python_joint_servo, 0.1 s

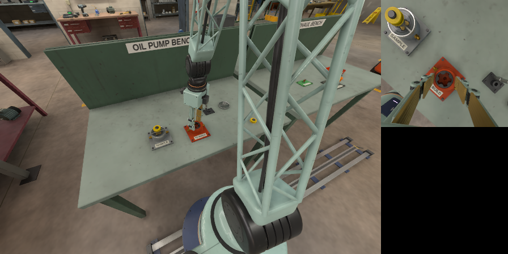R joints 7 21 136 0 23 -43, 522 -59 71, 0 0 -100, 59 -81 0, 71. Torso joints 59. Base. Camera 51 179 636, 60 -26 -76, -40 -92 0
arm.servo_j([0.119, 0.369, 2.381, -0.004, 0.395, -0.743])
arm.gripper.move(0.071)
torso.move(0.059)
base.move(0.000, 0.000, 0.000)

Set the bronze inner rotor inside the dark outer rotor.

arm.gripper.move(0.076)
